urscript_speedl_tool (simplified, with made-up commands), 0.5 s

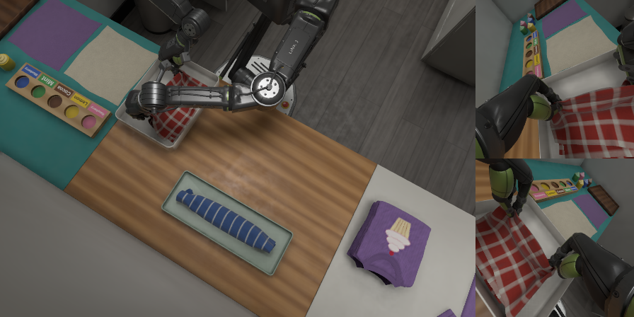R -185 937 588, 9 99 -13, -99 10 11, 0, tips 11 54 116, 20 41 122, 3 60 125, -13 47 122, -27 48 109. L -264 936 450, 14 99 8, 94 -10 -33, 0, tips 17 -40 124, 23 -51 126, 8 -51 125, -12 -47 122, -27 -49 110. Base. Camera 1820, 3 96 29, 100 -3 0

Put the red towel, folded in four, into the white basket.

right: speedl(in_tool([-0.035, 0.073, 0.057, 0.15, 0.01, 0.10]), a=5)
right: rq_move(255)
right: set_thumb([0.000, 0.000, 0.000])
right: set_index([0.000, 0.000, 0.000])
right: set_middle([0.000, 0.000, 0.000])
right: set_ring([0.000, 0.000, 0.000])
right: set_little([0.000, 0.000, 0.000])
left: speedl(in_tool([0.006, -0.076, 0.062, -0.16, 0.01, -0.02]), a=5)
left: rq_move(255)
left: set_thumb([0.000, 0.000, 0.000])
left: set_index([0.000, 0.000, 0.000])
left: set_middle([0.000, 0.000, 0.000])
left: set_ring([0.000, 0.000, 0.000])
left: set_little([0.000, 0.000, 0.000])
set_base([0.000, 0.000, 0.000])
